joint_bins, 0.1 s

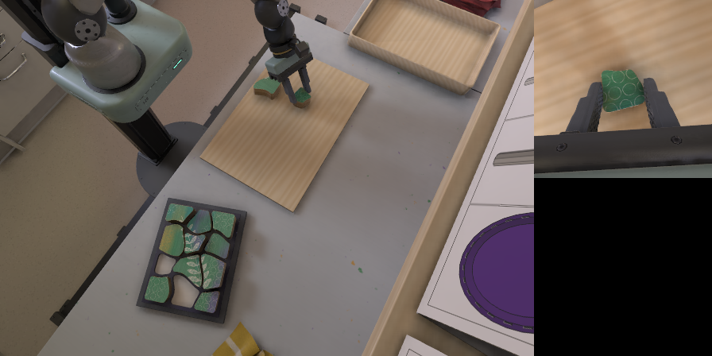R joints -71 43 -38 124 139 -5 104, 471 224 46, 50 -17 -85, -32 -95 0, 41. Torso joints 528. Camera 673 -229 758, -20 26 -94, 85 53 -3

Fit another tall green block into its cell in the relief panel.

129 121 129 130 126 124 125 69 128
